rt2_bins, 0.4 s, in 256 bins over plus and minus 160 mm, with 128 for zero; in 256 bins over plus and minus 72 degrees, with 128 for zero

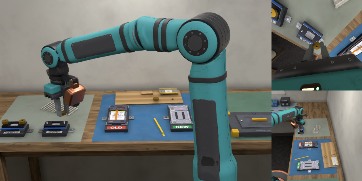R 571 316 84, 0 0 -100, 34 -94 0, 24. Camera -651 640 696, 81 -42 -40, -47 -88 -2

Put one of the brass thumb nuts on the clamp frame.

0 128 128 121 128 128 128 210
